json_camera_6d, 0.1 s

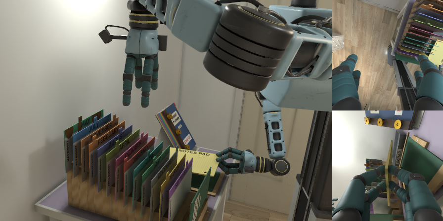R 202 186 1249, -99 -11 10, -6 90 42, 0, tips 18 -8 130, 19 7 130, -19 7 130, -19 -7 131. L -53 -42 714, -6 94 33, 11 -33 94, 112, tips 19 66 131, 19 -66 131, -19 -66 131, -19 66 131. Base. Camera 663, 6 -94 -33
{"right": {"position": [0.202, 0.186, 1.249], "rotation": [0.141, -0.413, 0.900, -0.058, 0.904, 0.424], "gripper": 0.000, "thumb": [0.018, -0.008, 0.130], "index": [0.019, 0.007, 0.130], "middle": [-0.019, 0.007, 0.130], "ring": [-0.019, -0.007, 0.131]}, "left": {"position": [-0.053, -0.042, 0.714], "rotation": [-0.993, -0.087, 0.083, 0.107, -0.326, 0.939], "gripper": 0.112, "thumb": [0.019, 0.066, 0.131], "index": [0.019, -0.066, 0.131], "middle": [-0.019, -0.066, 0.131], "ring": [-0.019, 0.066, 0.131]}, "base": [0.000, 0.000, 0.000]}

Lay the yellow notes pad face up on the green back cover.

{"right": {"position": [0.201, 0.193, 1.251], "rotation": [0.141, -0.412, 0.900, -0.060, 0.904, 0.423], "gripper": 0.000, "thumb": [0.018, 0.013, 0.118], "index": [0.019, -0.025, 0.107], "middle": [-0.019, -0.025, 0.108], "ring": [-0.019, 0.025, 0.108]}, "left": {"position": [-0.053, -0.042, 0.713], "rotation": [-0.993, -0.089, 0.082, 0.107, -0.326, 0.939], "gripper": 0.112, "thumb": [0.019, 0.066, 0.131], "index": [0.019, -0.066, 0.131], "middle": [-0.019, -0.066, 0.131], "ring": [-0.019, 0.066, 0.131]}, "base": [0.000, 0.000, 0.000]}
